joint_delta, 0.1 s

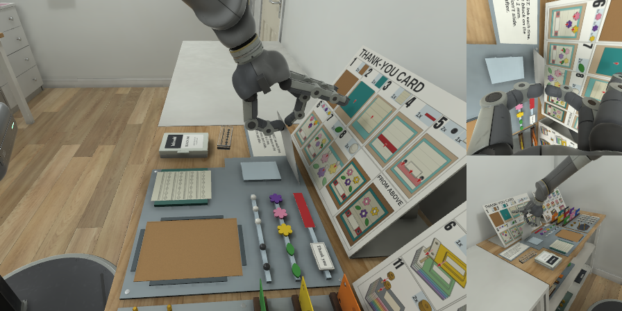R joints 3 29 -17 99 6 28 -12, 723 -205 131, 47 -18 -87, 81 -31 50, 2, tips 0 -14 158, 30 123 158, 0 11 160, -30 124 157. Torso joints 685. Base. Camera 373 -653 436, 37 73 -57, 90 -43 2

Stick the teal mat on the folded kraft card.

R499497500509502493501498t500504500i500502498m500496500r500501500 B500500500
